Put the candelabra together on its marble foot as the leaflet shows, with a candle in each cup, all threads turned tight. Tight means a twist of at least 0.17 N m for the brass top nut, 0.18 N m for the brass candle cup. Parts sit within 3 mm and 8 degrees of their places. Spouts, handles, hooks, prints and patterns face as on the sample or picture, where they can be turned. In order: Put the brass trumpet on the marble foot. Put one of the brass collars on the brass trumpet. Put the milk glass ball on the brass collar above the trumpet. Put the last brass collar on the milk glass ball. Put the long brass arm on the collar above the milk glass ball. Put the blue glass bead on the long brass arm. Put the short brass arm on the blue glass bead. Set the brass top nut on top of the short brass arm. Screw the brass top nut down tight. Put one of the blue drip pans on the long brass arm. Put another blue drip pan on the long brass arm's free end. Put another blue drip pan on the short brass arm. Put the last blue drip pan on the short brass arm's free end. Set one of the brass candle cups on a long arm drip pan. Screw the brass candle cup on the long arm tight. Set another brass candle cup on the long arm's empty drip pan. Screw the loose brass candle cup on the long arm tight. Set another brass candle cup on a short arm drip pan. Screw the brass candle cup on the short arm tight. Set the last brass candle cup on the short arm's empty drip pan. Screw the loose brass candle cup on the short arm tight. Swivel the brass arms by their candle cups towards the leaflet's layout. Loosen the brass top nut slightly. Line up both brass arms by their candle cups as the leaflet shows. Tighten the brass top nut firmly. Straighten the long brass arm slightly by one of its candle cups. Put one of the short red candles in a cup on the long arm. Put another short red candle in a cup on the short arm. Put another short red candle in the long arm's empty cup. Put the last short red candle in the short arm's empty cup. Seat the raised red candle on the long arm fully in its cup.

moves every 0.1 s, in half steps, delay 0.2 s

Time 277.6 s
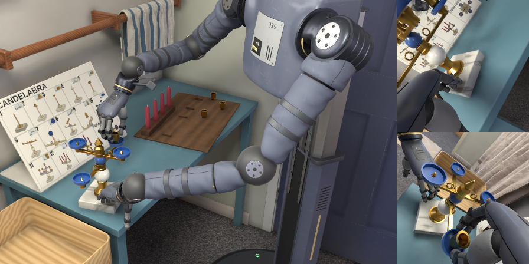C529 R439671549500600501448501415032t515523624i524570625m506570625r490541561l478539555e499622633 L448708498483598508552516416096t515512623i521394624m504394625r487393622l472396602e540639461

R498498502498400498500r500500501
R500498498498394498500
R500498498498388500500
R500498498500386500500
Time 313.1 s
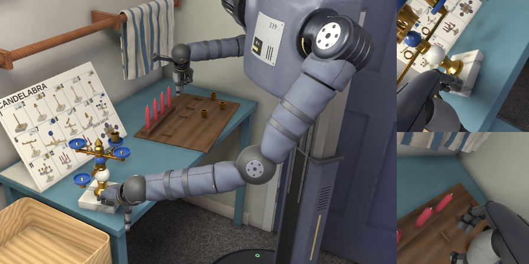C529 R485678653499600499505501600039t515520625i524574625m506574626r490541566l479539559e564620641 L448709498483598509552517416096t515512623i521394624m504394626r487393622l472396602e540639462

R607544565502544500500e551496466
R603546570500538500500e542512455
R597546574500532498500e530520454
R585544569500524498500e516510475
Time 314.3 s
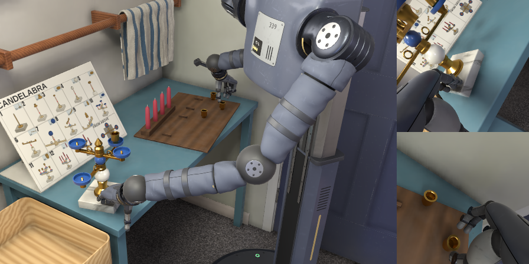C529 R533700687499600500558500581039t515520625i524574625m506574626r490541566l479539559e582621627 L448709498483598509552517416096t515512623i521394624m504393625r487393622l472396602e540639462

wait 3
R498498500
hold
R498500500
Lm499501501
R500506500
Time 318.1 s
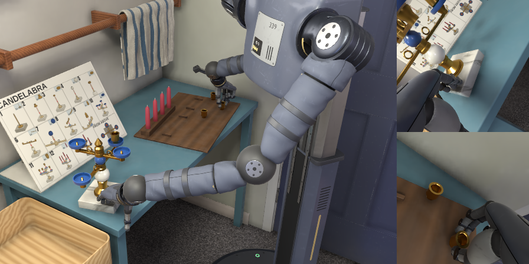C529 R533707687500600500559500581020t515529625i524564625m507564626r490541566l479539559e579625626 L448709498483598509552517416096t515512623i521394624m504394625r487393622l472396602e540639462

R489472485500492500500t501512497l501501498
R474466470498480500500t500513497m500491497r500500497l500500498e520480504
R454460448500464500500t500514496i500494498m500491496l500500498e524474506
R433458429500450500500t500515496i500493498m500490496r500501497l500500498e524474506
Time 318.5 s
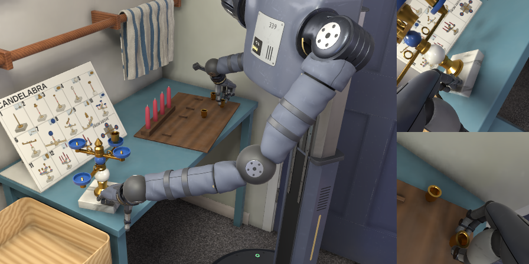C529 R531703686500600500557500582020t516529625i523564625m506564626r490540561l479540555e581623626 L448709498483598509552517416096t515512623i521394624m504394625r487393622l472396602e540639462

R423458412500440500500i499494498l500501498e519474508
R417458405500436500500r500501498e514486499
R415460403498434500500r500501498l500501499e506498494
R415462401498434500500e498508494 Lm499501501
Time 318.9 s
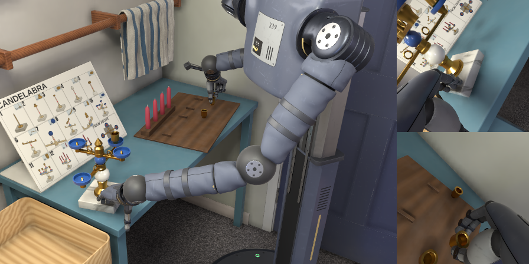C529 R518694671500600500524500597019t516529625i524563625m506564626r490541558l479540552e586617627 L448709498483598509552517416096t515512623i521394624m504394625r487393622l472396602e540639462

R413462403500434500500e492510499
R413462403500432500500r499501499l500501499e484518497
R415462403498432500500e475512514
R417462401498432502500e461498539
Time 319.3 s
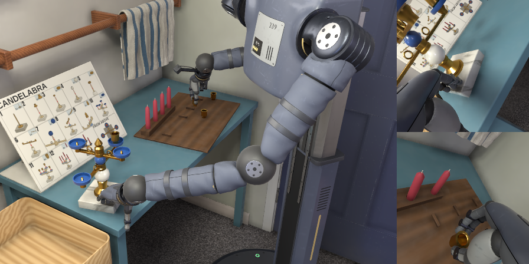C529 R500685649501600501474500597019t516529625i523563625m506564626r490542556l478541551e585619626 L448709498483598509552517416096t515512623i521394624m504394626r487393622l472396602e540639462

R422464398500432502500e446492554
R424464396500434500500e431492559
R424462396498434500500e415494558
R426462394498432500500e403492557 L500506500
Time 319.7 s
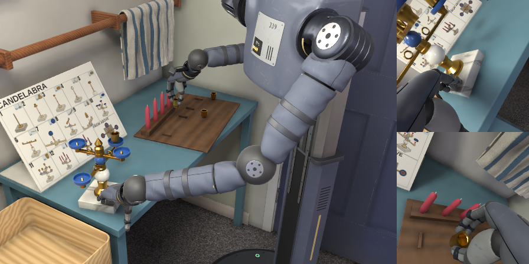C529 R482677627500600501429499570019t516529625i523563625m506564626r490543556l478542550e577620633 L448709498483598509552517416096t515512623i521394624m504394626r487393622l472396602e540639462

R430464390498432500500e390490552
R435462389498432500500
R437462387498432500500 Lm500501500
R439464387498432500500
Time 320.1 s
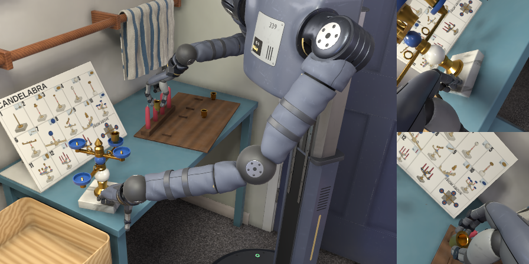C529 R466668603500600501403500526019t516529625i523563625m506564626r490543556l478542550e555618645 L448709498483598509552517416096t515512623i521394624m504394626r487393622l472396602e540639462

R443464387498434500500 Lm500500499
R447462387498436500500
R449462388498436500500e387518455
R449462384498434500500e406554424 Lm500500501
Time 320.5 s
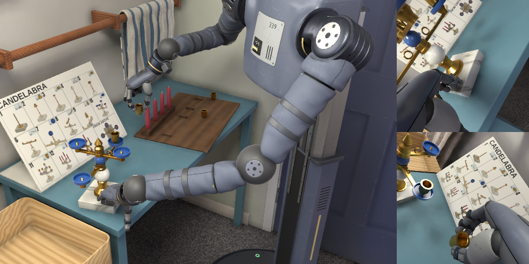C529 R453660578500600501403500474019t516529625i523563625m506564626r490543556l478542550e525615649 L448709498483598509552517416096t515512623i521394624m504394625r487393622l472396602e540639462

R454460376498432500500e401546410
R456460374498432500500e393524405
R456466372498432498500e396512396 Lm500501501
R456470372498432498500e403506384
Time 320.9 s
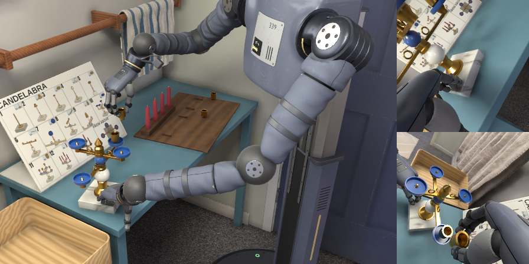C529 R444653556499600501424500435019t516529625i523563625m506564626r490543556l478542550e501621635 L448709498483598509552517416096t515512623i521394624m504394625r487393622l472396602e540639462

R456478372498432500500
R458488372498434500500
R460508376498436500500
R463530385498438500500
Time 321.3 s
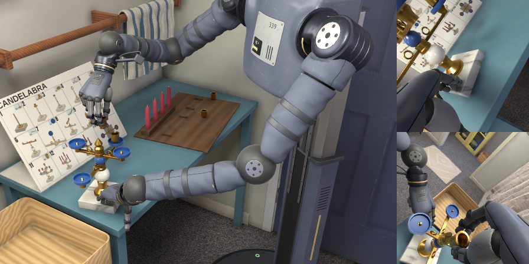C529 R435646528500600501466501406019t516529625i523563625m506564626r490543556l478542550e480622610 L448709498483598509552517416096t515512623i521394624m504394625r487393622l472396602e540639462

R473554412498452500500
R482570442498470500500
R490566473498484500500
R495546492
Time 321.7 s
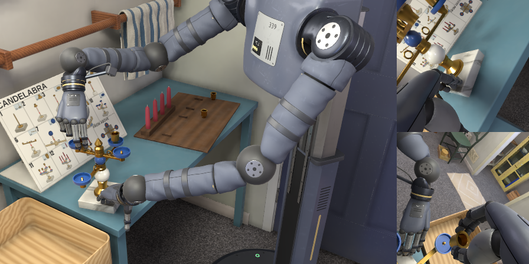C529 R426652501500600500517500401019t516529625i523563625m506564626r490543556l478542550e469618582 L448709498483598509552517416096t515512623i521394624m504393625r487393622l472396602e540639462

R498524500
R500508502500500502500
Rt499515496i500495499m499489496
Lm499501500
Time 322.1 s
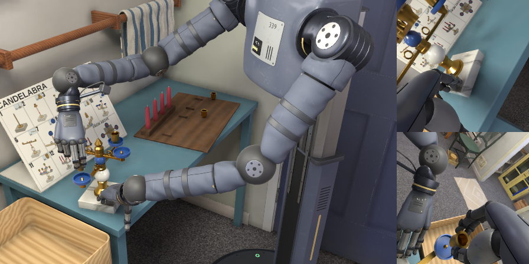C529 R425663497500600500524500403019t516529625i523563625m506564626r490543556l478542550e470618576 L448709498483598509552517416096t515512623i521394624m504394625r487393622l472396602e540639462

R498502500
R498510500
R500518500
R500524502
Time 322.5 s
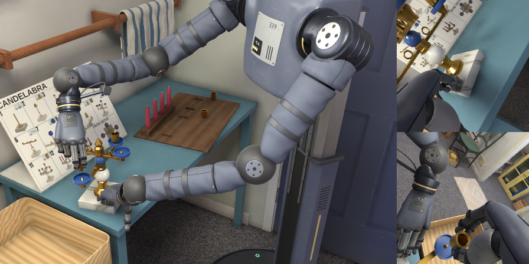C529 R425663497500600500524500403019t515529625i524563625m506563626r490543556l478542550e470619576 L448709498483598509552517416096t515512623i521394624m504393625r487393622l472396602e540639462

R500526502
R500524500 Lm500501501
R498518498
R498508500
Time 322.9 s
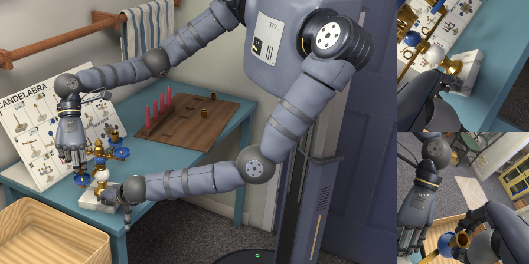C529 R424668497500600500524500403019t515529625i524563625m505563626r490543556l478542550e471620576 L448709498483598509552517416096t515512623i521394624m504393625r487393622l472396602e540639462

hold
hold
hold
hold
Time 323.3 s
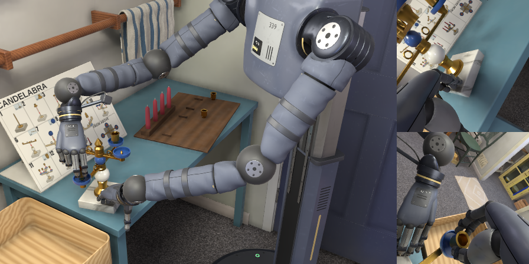C529 R424670497500600500524500403019t515529625i524563625m505563626r490543556l478542550e471620575 L448709498483598509552517416096t515512623i521394624m504394625r487393622l472396602e540639462

R500504500 L502502500
R500508500500504500500t501515496m500489495 L502498500
R500506500500528500500 L500496500
R500502500500554500500 L500494500
R500502500500578500500e537544535 L500494500
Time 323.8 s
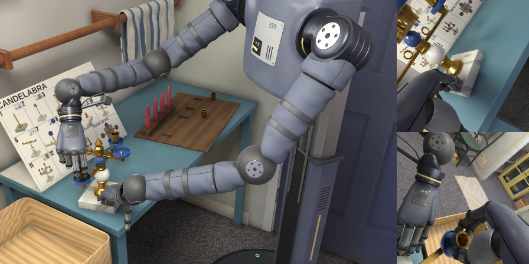C529 R424671497500600500523500403019t515529625i524562625m506563626r490543556l478542550e471621575 L449709498483598509552516416096t515512623i521394624m504394626r487393622l472396602e540639462

R500502500500594500500 Lm500499499
R500502500500602500500
R500502500500602500500
R500502500500604500500
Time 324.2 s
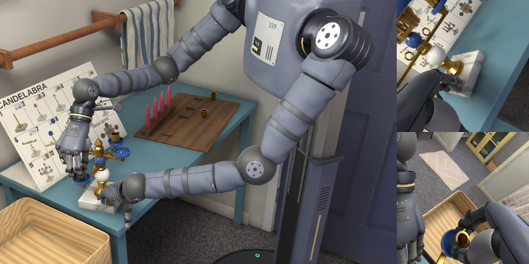C529 R424671497500600500478500402019t515529625i524562625m506563626r490543556l478542550e478629582 L449708498484598508552516416096t515512623i521394624m504394626r487393622l472396602e540639462

R500502498500608500500
R500504498502608500500e532516426
R500502500502608500500e510496425
R500502500502608500500
